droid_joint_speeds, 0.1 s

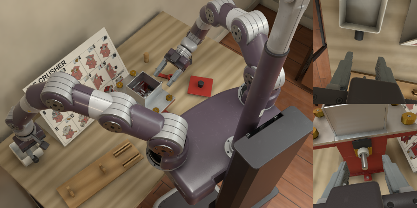R joints 8 48 50 61 -119 -72 17, 421 -49 134, -19 87 -45, 97 24 6, 62. L joints 43 64 -4 84 0 37 -35, 419 521 121, 0 -1 -100, 15 -99 0, 44. Torso joints 819. Base. Camera -363 520 1364, 47 -32 -83, -57 -82 0

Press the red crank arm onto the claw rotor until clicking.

[0.21, -0.54, 0.45, 0.15, 0.30, 0.42, -1.56, 0.34, 0.00, 0.02, 0.00, -0.02, 0.00, 0.01, 0.00, 0.53, 0.000, 0.000, 0.000, 0.00]
